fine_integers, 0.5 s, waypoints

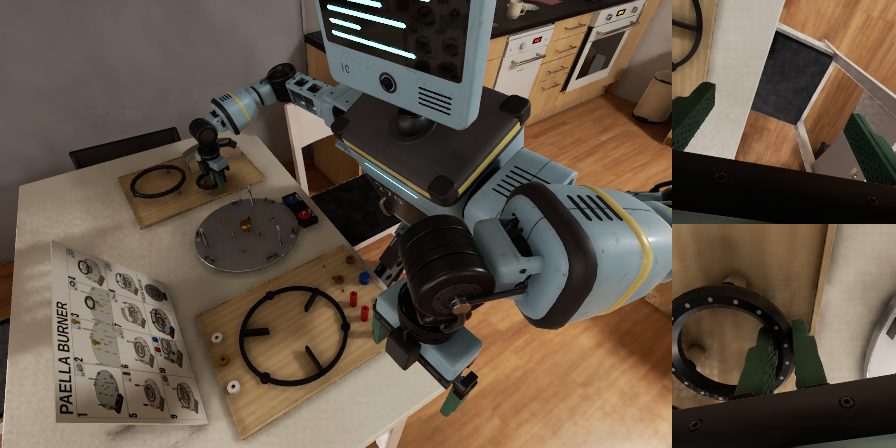R 376 -620 37, 0 -1 -100, -26 97 -1, 15. L 465 336 354, 0 0 -100, 0 100 0, 110. Base. Camera 666 440 815, -44 -57 -70, -79 62 -1
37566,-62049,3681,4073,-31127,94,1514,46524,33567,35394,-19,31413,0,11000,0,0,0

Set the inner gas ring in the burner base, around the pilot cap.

37506,-61508,8922,4357,-31093,78,48,46529,33564,35391,-19,31413,-1,11000,-4,2,0
